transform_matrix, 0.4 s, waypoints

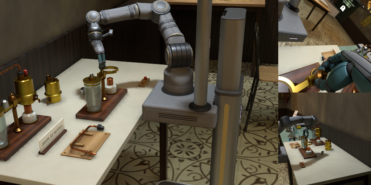R 397 57 188, -3 1 -100, -47 88 2, 18, tips 13 23 104, 20 53 106, 5 54 105. Base. Camera -230 1491 733, 28 -87 -40, -96 -29 -3
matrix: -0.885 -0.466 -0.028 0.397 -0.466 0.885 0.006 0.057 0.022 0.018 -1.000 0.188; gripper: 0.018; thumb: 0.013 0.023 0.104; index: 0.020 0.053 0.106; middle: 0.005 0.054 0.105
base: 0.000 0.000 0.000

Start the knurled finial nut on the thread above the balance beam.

matrix: -0.884 -0.466 -0.041 0.397 -0.466 0.885 0.006 0.057 0.033 0.024 -0.999 0.176; gripper: 0.003; thumb: 0.014 0.040 0.099; index: 0.019 0.045 0.103; middle: 0.005 0.045 0.102
base: 0.001 0.001 0.001
